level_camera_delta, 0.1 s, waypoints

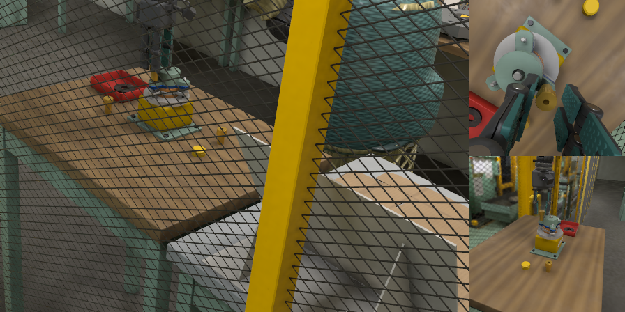R -122 548 1488, 0 100 0, -42 0 -91, 31. Camera 726, 5 46 89, 99 -12 0

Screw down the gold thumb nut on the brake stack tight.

R500501500500433501500
